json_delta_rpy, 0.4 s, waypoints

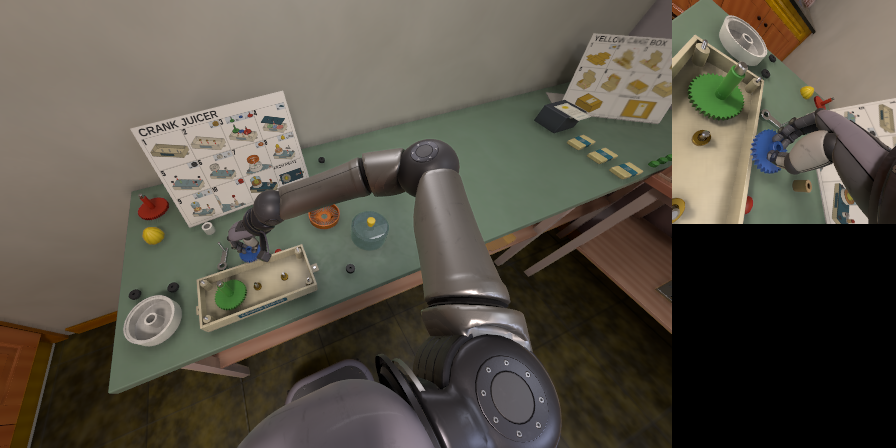R 486 67 83, 1 0 -100, 50 86 0, 10, tips 13 29 104, 20 51 105, 5 52 105, -8 35 48. Base. Head -22 55. Camera 118 -28 632, 53 -21 -82, -37 -93 0

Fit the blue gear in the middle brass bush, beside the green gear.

{"arm": {"position": {"x": -75.2, "y": 9.3, "z": -8.8}, "rotation": {"roll": 0.0, "pitch": 0.3, "yaw": 0.0}, "grip": 0.00, "thumb": {"thumb_x": 1.1, "thumb_y": 12.9, "thumb_z": -4.0}, "index": {"index_x": -1.0, "index_y": -5.9, "index_z": -2.0}, "middle": {"middle_x": -0.8, "middle_y": -6.9, "middle_z": -2.0}, "ring": {"ring_x": 0.0, "ring_y": 0.7, "ring_z": -0.7}}, "head": {"pan": 0.1, "tilt": -0.1}}
